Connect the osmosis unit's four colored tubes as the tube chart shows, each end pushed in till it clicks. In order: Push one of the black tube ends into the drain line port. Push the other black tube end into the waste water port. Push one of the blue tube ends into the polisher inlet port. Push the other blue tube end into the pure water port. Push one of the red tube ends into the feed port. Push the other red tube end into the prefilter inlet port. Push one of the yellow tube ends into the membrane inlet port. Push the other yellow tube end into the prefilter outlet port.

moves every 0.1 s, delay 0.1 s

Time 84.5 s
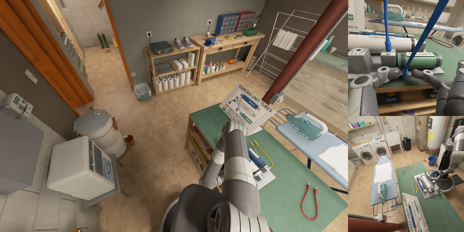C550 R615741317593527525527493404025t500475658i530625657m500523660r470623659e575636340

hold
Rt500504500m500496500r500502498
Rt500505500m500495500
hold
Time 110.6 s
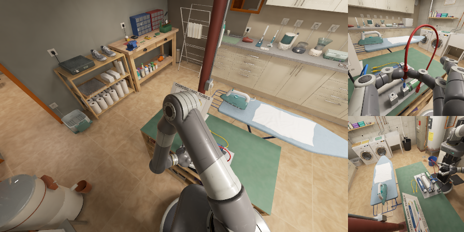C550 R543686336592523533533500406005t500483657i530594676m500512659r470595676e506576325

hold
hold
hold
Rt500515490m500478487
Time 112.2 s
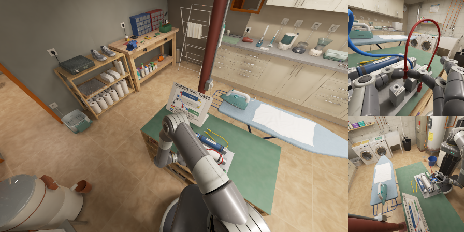C550 R546718346598511517517496402005t500483657i530594676m500512659r470595676e502613334

R497507511501500495500
hold
R500501501500500499500
hold
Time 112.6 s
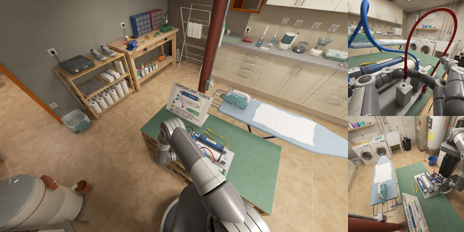C550 R545720350599504516516496401005t500483657i530594676m500512659r470595676e498621332

hold
hold
hold
hold
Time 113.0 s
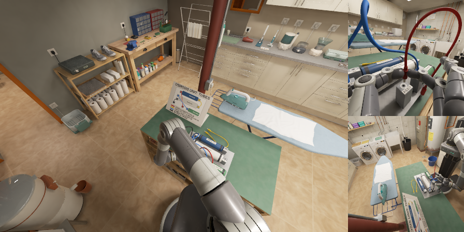C550 R545720350599504516516496401005t500483657i530594676m500512659r470595676e498621332

hold
Rt500516491m500475484
hold
hold
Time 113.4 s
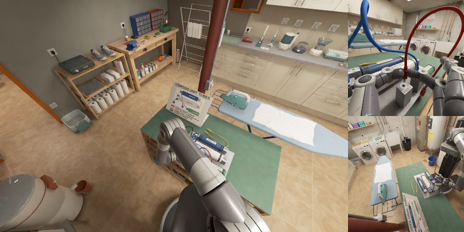C550 R545720350599504516516496401005t500483657i530594676m500512659r470595676e498621332

hold
R500504501
R500508501
R500508501
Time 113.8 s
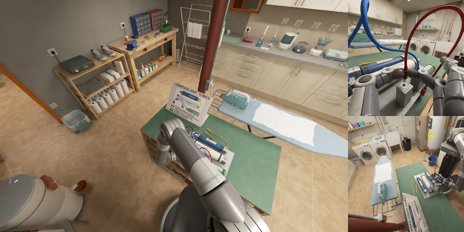C550 R545721350599504516516496401005t500483657i530594676m500512659r470595676e498621332

R500505500
R500504500
R500504500
R500504500
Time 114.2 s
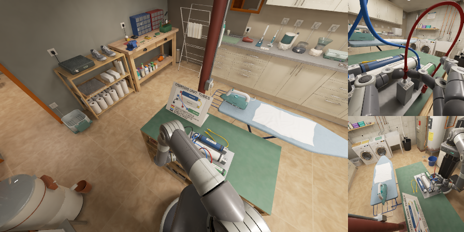C550 R545724350599504516516496401005t500483657i530594676m500512659r470595676e497624332

R501504499
hold
R500501500
R500501500t500515492i500501500m500477486
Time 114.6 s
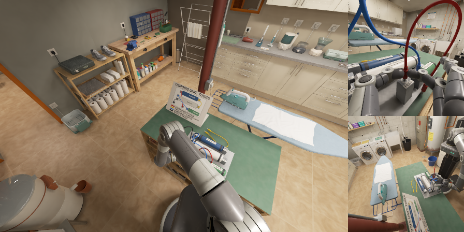C550 R545725350599504516516496401005t500483657i530594676m500512659r470595676e497626332

Rt500515491m500476485r500501500
hold
Rt500516490m500475483
hold
R500503500
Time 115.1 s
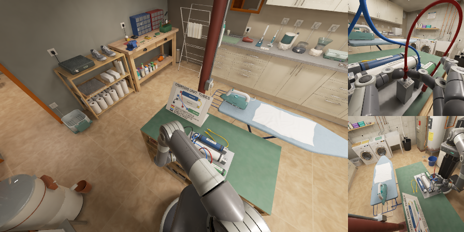C550 R545725350599504516516496401005t500484658i530595676m500512660r470596676e497626332

R500506500e503507501
R500508500m500474483r500499500
R501508500
R501509499
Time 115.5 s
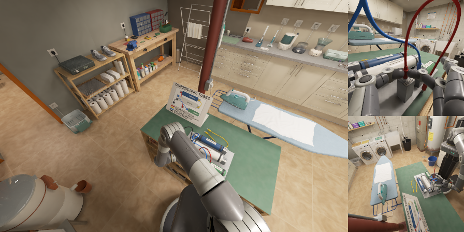C549 R545727351599504516516496401005t500484658i530595676m500512660r470595676e498628332

R500509500
R500506500
hold
hold
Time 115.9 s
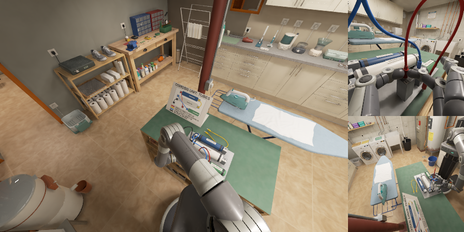C549 R545728351599504516516496401004t500484657i530595676m500512660r470595676e498630332

R500503500t500513492i500502499m500477485r500503499
R499500499t500505496i500513493m500490493r500514493
R494499498500500500500t500495500i500522487m500505499r500522487
R488499497500499500500t500491500i500521487m500511500
R482497492500496501500t500491500i500516489m500512500r500516489
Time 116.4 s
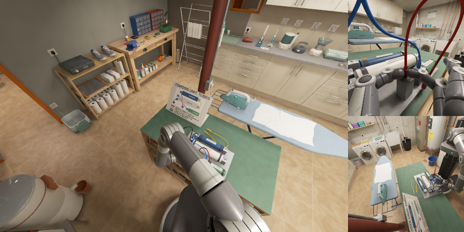C550 R544728350599504516516496401006t500483658i530606671m500512660r470606671e497629331

R483495488499493503500i500511491m500509501r500512491e490490495
R489496484498490504500t500497501m500503501e494485497
R495498482498488505500e494486497
R500501481498486505500t500501500e496487498
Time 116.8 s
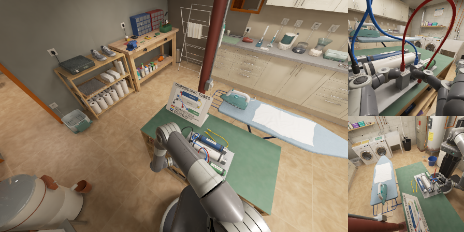C550 R538727345596508526526496404025t500475658i530623658m500523660r470623658e493625329

R504503481497485506500t500501500
R508507482496484506500
R510510482495484505500
R511511483495485505500e500505500
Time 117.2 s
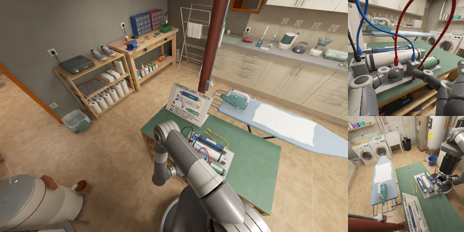C550 R539729338586518547548495413024t500475658i530624657m500523660r470625657e491621328

R512512485496486505500e502510501
R513513487496488504500e501513500
R511512489496489504500
R509510491496491503500
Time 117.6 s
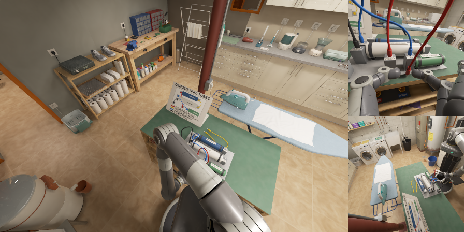C550 R544735331573527563566494426024t500475658i530624657m500523660r470625657e491625328

R508508494497493502500
R506505497498496501500
R502502499
hold
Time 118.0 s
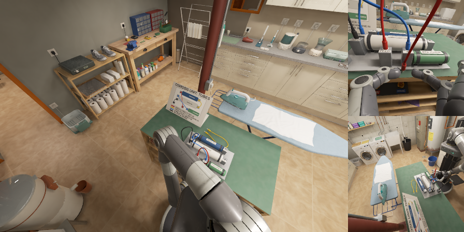C550 R547738329565532569575493434024t500475658i530624657m500523660r470625657e490629327

hold
R504502506
R507504512
R509505513e513503508
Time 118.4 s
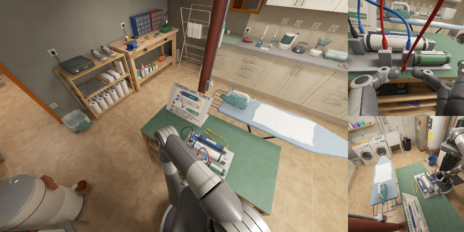C549 R548739331565532569574493434024t500475658i530624657m500523660r470625657e491629328

R508505511
R507504508
R506503506
hold
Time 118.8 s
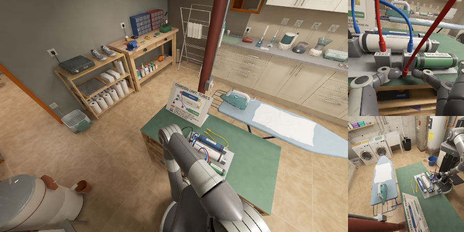C550 R551741335565532569574493434024t500475658i530624657m500523660r470625657e496630330

R501500501
hold
hold
Rt500504500m500495500
hold
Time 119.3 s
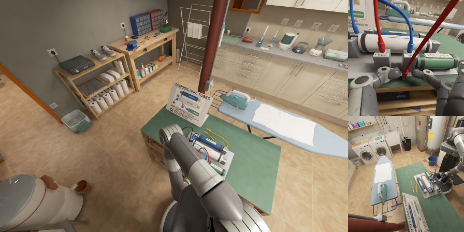C550 R552741335565532569574493434024t500475658i530624657m500523660r470625657e496630331

Rt500504500m500495500
Rt500504500m500495500
Rm500495500
Rt500503500m500495500
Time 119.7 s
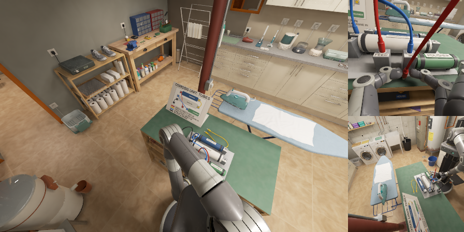C550 R552741335565532569574493434014t500480658i530624657m500517660r470625657e496630331

Rt500504500m500494500
Rt500504497i500498502m500491495r500498502
Rt500510493i500495504m500483488r500495505
Rt500515490i500493506m500476482r500492506
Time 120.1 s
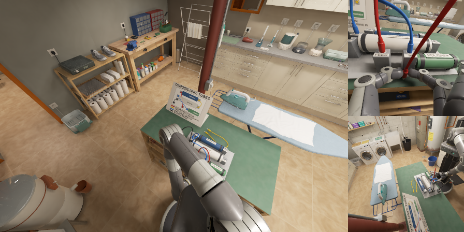C550 R552741335565532569574493434009t500481658i530624657m500513660r470624657e496630331

Ri500492506m500478485r500492507
Rt500515491i500492506m500477486r500492506
Ri500492506m500477487r500492506
Ri500492505r500492506
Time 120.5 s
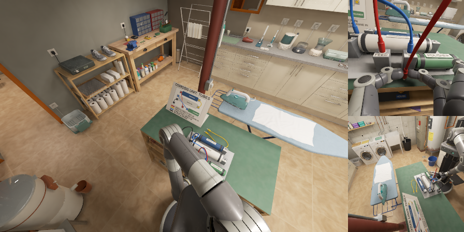C550 R552741336565532569574493434006t500482657i530615664m500512658r470615666e496630331

Ri500492505r500497502
R500499500t500515491i500492505
R499491499i500492504
R498482497500499500500i500492504r500499501e497484500
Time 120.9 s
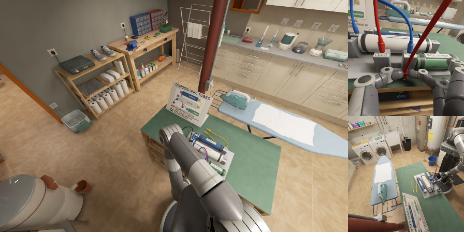C550 R552740335565532569574493434006t500482657i530605670m500512659r470608670e496630331

R500473495500498501500i500493504r500497501e496477499
R504469493500498502500e497474499
R511473488500501503500i500496503r500498501
R518479483500506504500i500496502r500495503
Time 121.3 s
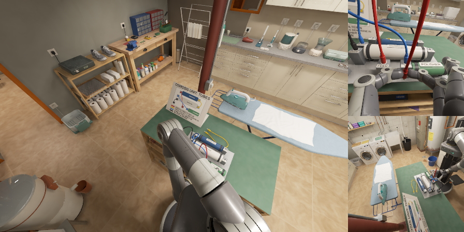C550 R552729333562534570576494436006t500482657i530598675m500512659r470605672e495620331

R523486480501511505500r500493503e515487508
R525492478501515506500r500495502
R527496480501517506500r500497501
R529498483501517506500r500496502e531489514
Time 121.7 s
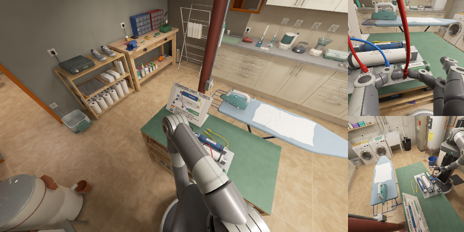C550 R563723323570540559564501423006t500482657i530594676m500512659r470599674e501613334

R532498489502516505500e537490515
R534496498503514505500e539486513
R535494511503509504500e543480512
R536492522502505503500
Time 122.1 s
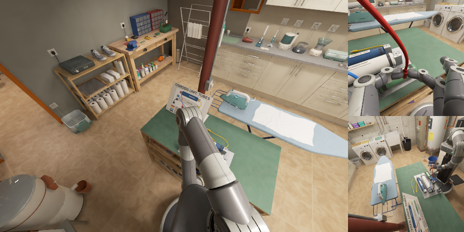C550 R577722320578544544545509411006t500482657i530594676m500512659r470595676e516608340

R535489532501500502500
R532487539501495501500e541472501
R528486542500491501500e540473498
R524486543499487501500e536473495
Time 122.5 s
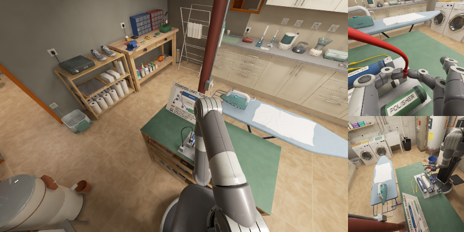C550 R592717335577545546546511412006t500482657i530594676m500512659r470595676e535597342

R516488540498484500500e528479494
R509490534498482500500
R503492529499481500500
R498495524499480499500
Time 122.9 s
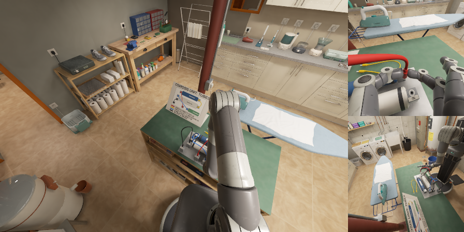C550 R599712352564546562566509425006t500482657i530594676m500512659r470595676e548587340

R495497521499480499500
R493499518500480499500
R491499516500480499500
R490500515500480499500
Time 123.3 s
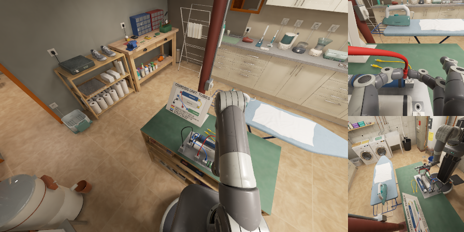C550 R596711361544546577585506447006t500482657i530594676m500512659r470595676e553586339

R490500515500480499500
R489501513501481499500e505508503
R489501513501481499500e503509503
R488502512501481499500e503509503
